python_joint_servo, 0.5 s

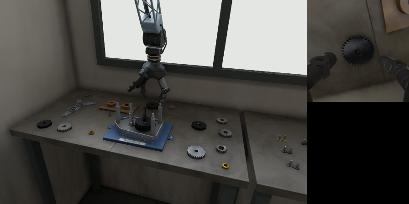R joints -31 82 0 66 2 32 -74, 723 411 57, -1 2 -100, -24 97 2, 71, tips 0 -48 176, 30 125 157, 0 46 178, -30 125 157. Torso joints 837. Camera 147 -300 463, 57 70 -43, 78 -63 1
arm.servo_j([-0.548, 1.432, 0.001, 1.156, 0.033, 0.552, -1.297])
arm.gripper.move(0.071)
arm.move_thumb(0.000, -0.048, 0.176)
arm.move_index(0.030, 0.125, 0.157)
arm.move_middle(0.000, 0.046, 0.178)
arm.move_ring(-0.030, 0.125, 0.157)
torso.move(0.837)

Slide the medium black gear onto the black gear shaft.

arm.servo_j([-0.547, 1.489, 0.003, 1.100, 0.029, 0.550, -1.292])
arm.move_thumb(0.000, -0.049, 0.176)
